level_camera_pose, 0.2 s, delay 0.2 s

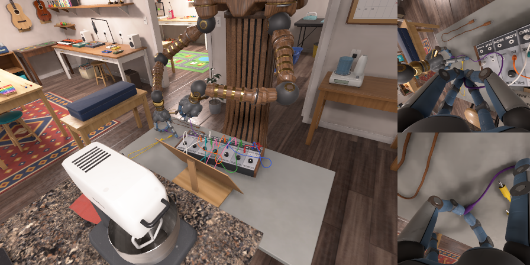R -330 876 1249, 1 100 -1, -71 0 -71, 5, tips 0 -11 163, 138 0 164, 0 14 163, -131 0 170. L -135 658 1076, -35 82 45, 92 40 -2, 5, tips 0 12 178, 10 0 178, 0 -13 179, -14 0 179. Base. Camera 879, -5 59 80, 100 9 0
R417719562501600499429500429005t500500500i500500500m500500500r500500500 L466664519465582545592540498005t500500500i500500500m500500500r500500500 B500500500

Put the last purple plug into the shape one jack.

R417716562500600499429500429000t500517485i493500505m500474478r503500501 L466663517466583544591541492000t498479487i472500480m496532477r535499474
